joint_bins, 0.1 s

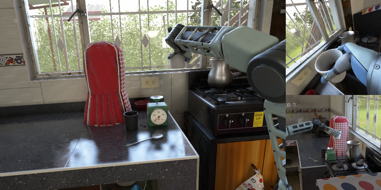R joints -30 23 -106 89 -28 49 126, 499 -599 343, 25 -83 -50, -96 -29 0, 81, tips 12 -9 104, 17 89 104, 3 79 106, -10 80 102, -23 80 90. Camera 755 333 390, -7 -97 -24, -100 8 -5

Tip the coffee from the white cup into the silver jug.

128 126 126 127 127 128 126 209 128 128 128 128 128 128 128 128 128 128 128 128 128 128 128
